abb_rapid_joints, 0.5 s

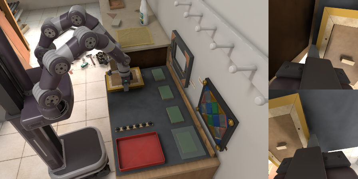R joints -19 35 23 87 -2 36 30, 463 -57 57, -1 -3 -100, -16 -99 3, 0. L joints -15 32 26 91 -36 29 35, 496 141 61, 18 24 -95, -16 -95 -27, 0. Torso joints 635. Base. Camera 264 -912 923, 20 68 -71, 94 -33 -5
T_ROB_R: MoveAbsJ [-18.9,34.7,23.1,87.4,-2.1,35.8,29.9], vmax, fine, tool0;
T_ROB_R: g_MoveTo 0.0;
T_ROB_L: MoveAbsJ [-14.6,31.6,26.4,90.7,-35.6,29.0,35.2], vmax, fine, tool0;
T_ROB_L: g_MoveTo 0.0;
Set_torso [635.1];
Set_base [0.0,0.0,0.0];

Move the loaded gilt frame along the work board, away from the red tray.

T_ROB_R: MoveAbsJ [-18.9,37.5,24.3,86.1,-0.7,32.2,28.9], vmax, fine, tool0;
T_ROB_L: MoveAbsJ [-15.0,34.1,28.5,89.0,-37.8,26.1,38.0], vmax, fine, tool0;
Set_base [0.2,0.1,0.0];
